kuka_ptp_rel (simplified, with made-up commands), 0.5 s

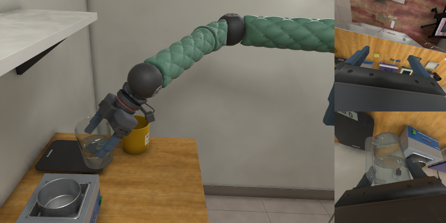R joints 88 27 -96 85 58 -56 33, 996 -9 182, 60 18 -78, -53 82 -22, 85. L joints 121 66 -101 122 110 -98 57, 604 332 431, 0 0 -100, 0 100 0, 110. Torso joints 763. Camera 821 561 576, -2 -89 -46, -100 -1 5

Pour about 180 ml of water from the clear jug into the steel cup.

R: PTP_REL {A1 3.20, A2 -10.11, A3 -2.84, A4 -10.20, A5 -1.16, A6 -10.02, A7 -2.89}
R: GRIP(75.0)
L: PTP_REL {A1 0.04, A2 -0.05, A3 0.02, A4 0.09, A5 0.03, A6 -0.02, A7 0.15}
